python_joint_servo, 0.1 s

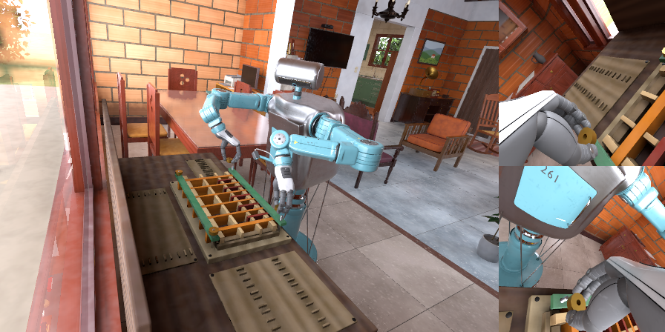R joints 106 9 -95 75 130 -78 -80, 449 36 106, 1 0 -100, -78 63 0, 23, tips 15 27 124, 24 65 125, 6 65 125. L joints 109 75 -98 121 60 -109 122, 448 447 106, 0 0 -100, -16 -99 0, 23, tips 15 -27 124, 24 -65 125, 6 -65 126. Torso joints 206. Base. Camera 955 1073 586, -47 -79 -40, -88 46 13
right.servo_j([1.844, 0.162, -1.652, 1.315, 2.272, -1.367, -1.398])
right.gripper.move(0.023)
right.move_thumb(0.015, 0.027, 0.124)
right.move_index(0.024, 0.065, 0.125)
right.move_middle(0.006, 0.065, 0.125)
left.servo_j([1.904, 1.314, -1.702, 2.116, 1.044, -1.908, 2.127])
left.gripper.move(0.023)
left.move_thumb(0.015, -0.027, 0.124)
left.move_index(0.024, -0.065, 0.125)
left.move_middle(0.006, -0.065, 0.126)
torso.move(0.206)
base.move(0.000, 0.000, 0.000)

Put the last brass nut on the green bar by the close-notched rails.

right.servo_j([1.841, 0.162, -1.652, 1.304, 2.273, -1.372, -1.407])
right.gripper.move(0.009)
right.move_thumb(0.015, 0.037, 0.121)
right.move_index(0.023, 0.060, 0.124)
right.move_middle(0.006, 0.060, 0.124)
left.servo_j([1.903, 1.305, -1.702, 2.108, 1.045, -1.909, 2.128])
left.gripper.move(0.008)
left.move_thumb(0.014, -0.036, 0.122)
left.move_index(0.023, -0.062, 0.124)
left.move_middle(0.006, -0.059, 0.124)
base.move(-0.019, 0.006, 0.000)
